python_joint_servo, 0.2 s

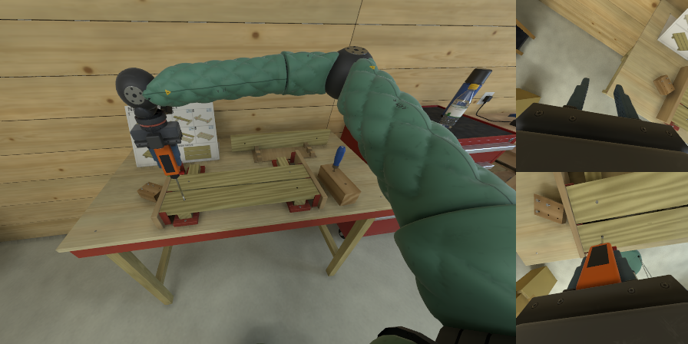R joints 105 11 -92 105 -77 87 90, 609 194 237, 2 0 -100, 7 -100 0, 42. L joints 92 109 -72 129 -99 81 41, 499 661 303, 51 18 -84, 34 -94 1, 46. Torso joints 602. Base. Head -9 39. Camera 144 -6 552, 76 -12 -63, -16 -99 1
right.servo_j([1.833, 0.198, -1.612, 1.840, -1.348, 1.512, 1.566])
right.gripper.move(0.042)
left.servo_j([1.607, 1.898, -1.249, 2.260, -1.726, 1.411, 0.712])
left.gripper.move(0.046)
torso.move(0.602)
base.move(0.000, 0.000, 0.000)
head.move(-0.156, 0.681)

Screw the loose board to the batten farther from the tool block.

right.servo_j([1.832, 0.199, -1.626, 1.845, -1.353, 1.497, 1.567])
right.gripper.move(0.032)
left.servo_j([1.607, 1.898, -1.250, 2.260, -1.727, 1.410, 0.712])
